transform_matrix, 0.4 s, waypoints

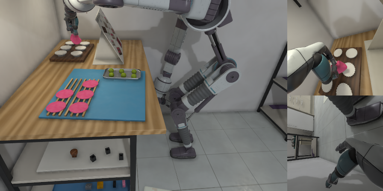R 6 -358 231, -80 -60 1, -47 62 -62, 119, tips 21 -14 152, 30 130 154, 6 130 155. L 830 0 952, 0 -1 -100, -67 74 -1, 0, tips 24 -45 133, 28 -64 135, 8 -56 79. Base. Camera 333 1229 1306, 2 -84 -54, -100 -5 3
right matrix: -0.370 -0.472 -0.800 0.006 0.500 0.624 -0.600 -0.358 0.783 -0.622 0.005 0.231; gripper: 0.119; thumb: 0.021 -0.014 0.152; index: 0.030 0.130 0.154; middle: 0.006 0.130 0.155
left matrix: -0.740 -0.672 -0.002 0.830 -0.672 0.740 -0.013 0.000 0.010 -0.009 -1.000 0.952; gripper: 0.000; thumb: 0.024 -0.045 0.133; index: 0.028 -0.064 0.135; middle: 0.008 -0.056 0.079
base: 0.000 0.000 0.000

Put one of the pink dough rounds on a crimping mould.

right matrix: -0.371 -0.471 -0.800 0.006 0.500 0.625 -0.600 -0.358 0.783 -0.622 0.004 0.232
left matrix: -0.707 -0.707 0.014 0.924 -0.707 0.707 -0.017 -0.119 0.003 -0.022 -1.000 0.909; gripper: 0.001; thumb: 0.025 -0.049 0.131; index: 0.029 -0.060 0.133
